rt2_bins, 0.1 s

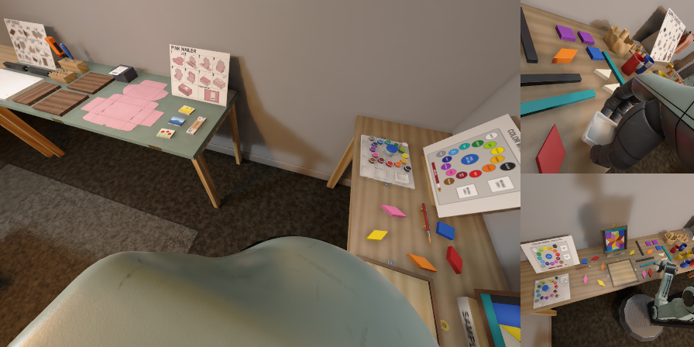R -44 -351 78, -1 0 -100, -65 -76 1, 50, tips 20 21 149, 30 89 150, 8 89 150, -13 50 70. Base. Camera 92 36 765, 49 29 -82, 51 -86 0

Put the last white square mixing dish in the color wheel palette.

0 135 129 128 127 128 130 178 128 128 128 128 128 128 128 128 128 128 129 127 128 128 128
